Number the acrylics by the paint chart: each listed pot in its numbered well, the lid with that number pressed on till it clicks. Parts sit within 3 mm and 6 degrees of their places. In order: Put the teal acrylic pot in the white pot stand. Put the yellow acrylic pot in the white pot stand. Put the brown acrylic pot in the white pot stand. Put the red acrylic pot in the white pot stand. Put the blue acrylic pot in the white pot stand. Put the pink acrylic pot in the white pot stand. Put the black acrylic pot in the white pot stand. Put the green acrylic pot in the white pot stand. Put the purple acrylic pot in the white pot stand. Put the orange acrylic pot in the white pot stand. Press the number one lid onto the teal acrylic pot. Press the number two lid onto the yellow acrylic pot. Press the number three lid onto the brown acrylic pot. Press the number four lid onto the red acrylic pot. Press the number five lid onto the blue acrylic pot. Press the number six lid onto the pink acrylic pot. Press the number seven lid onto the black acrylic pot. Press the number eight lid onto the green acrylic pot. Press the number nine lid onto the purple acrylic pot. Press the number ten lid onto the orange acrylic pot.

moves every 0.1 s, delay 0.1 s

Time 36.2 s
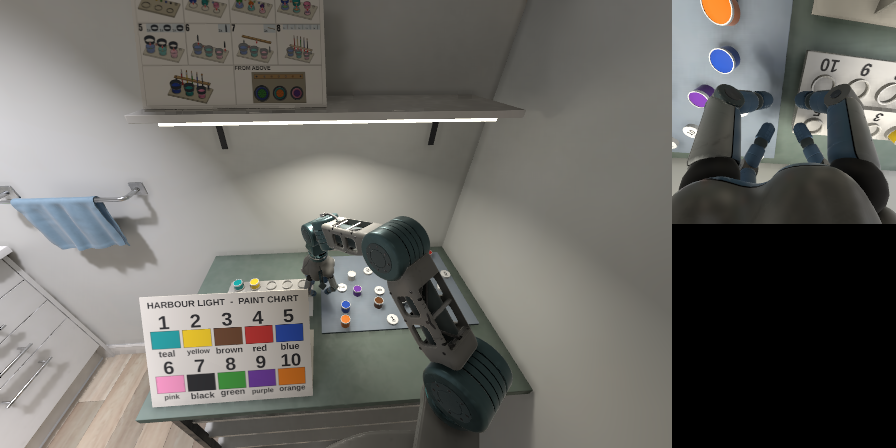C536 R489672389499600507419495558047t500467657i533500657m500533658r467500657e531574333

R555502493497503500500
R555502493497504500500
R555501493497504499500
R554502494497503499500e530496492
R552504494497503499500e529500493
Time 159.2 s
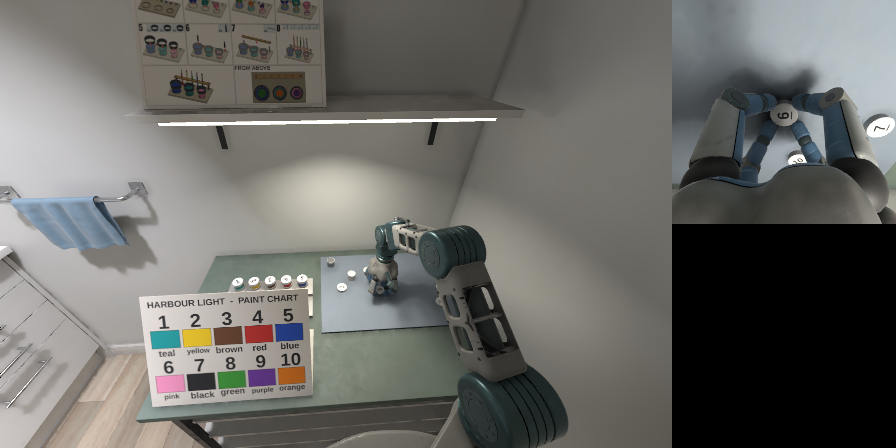C536 R540686400500600500424500566036t500473658i528500658m500528658r473500658e556584340

R498496499t500503499
R494489498
R489483497
R479485495
R471489493501499500500
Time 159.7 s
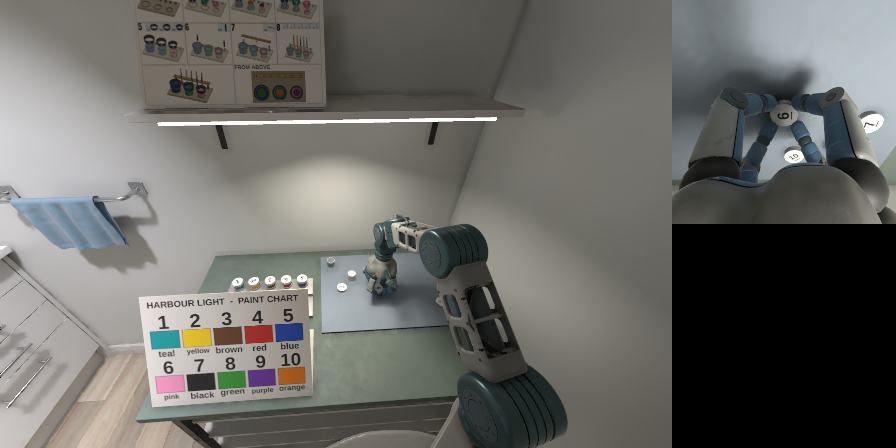C536 R536682398500600500424500565035t500473657i527500657m500527657r473500657e554581338

R467492491501498500500
R466494491501497500500
R465496491500497501500
R465496491500497501500
R466496491501497500500
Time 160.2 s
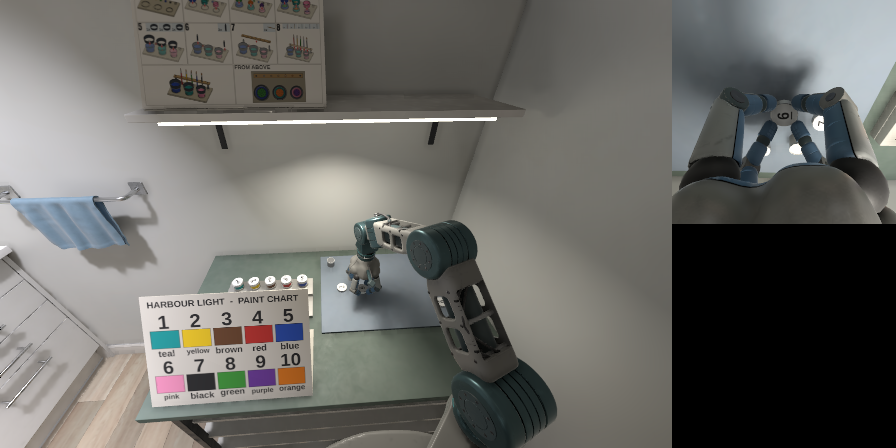C536 R519678394499600501422499562035t500473657i527500657m500527657r473500657e545578335

R465496491501497500500e484501495
R464496491501497501500
R466497491501496501500
R466497491501496501500
R465496491501496501500
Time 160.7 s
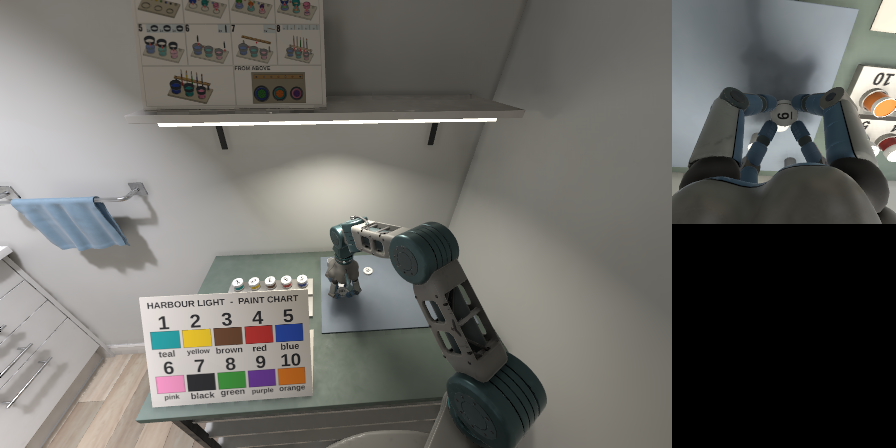C536 R500677389498600503418497557035t500473657i527500657m500527657r473500657e536579333

R465496492501496501500
R465497492501496501500
R465498492501496501500
R465497493502496501500
R465497494502497501500
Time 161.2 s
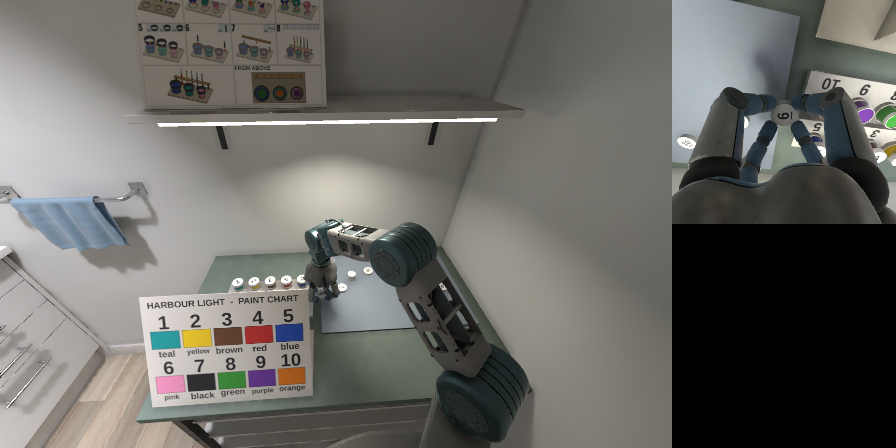C536 R481675384497600505414495551035t500473657i527500657m500527657r473500657e526579332

R464498494501496501500
R464499495501496501500e479509501
R465499496501496500500e478510501
R465498496502497500500e478509499
R464499496502497501500
